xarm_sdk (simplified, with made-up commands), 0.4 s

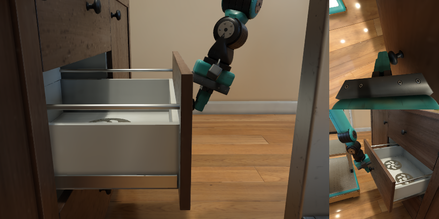R 449 334 84, -1 37 -93, 0 93 37, 0. Camera -256 419 259, 97 0 -26, 0 -100 0
arm.set_servo_cartesian([449.4, 334.1, 83.6, 158.2, -0.4, -180.0])
arm.set_gripper_position(0)

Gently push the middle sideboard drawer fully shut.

arm.set_servo_cartesian([448.6, 403.1, 82.2, 155.8, -0.1, -180.0])
